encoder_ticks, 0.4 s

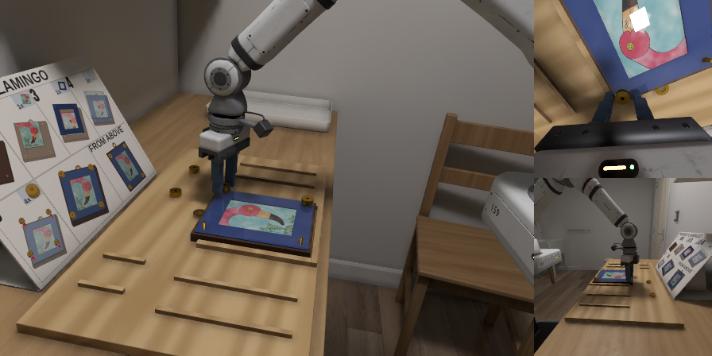R joints 12 52 85 0 42 -167, 668 -125 57, 0 0 -100, 41 91 0, 34. Torso joints 542. Camera 543 618 444, 5 -90 -44, -99 -9 8
2179,2645,3012,2045,2531,145,34,542

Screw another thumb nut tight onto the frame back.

2180,2646,3012,2045,2531,219,15,542
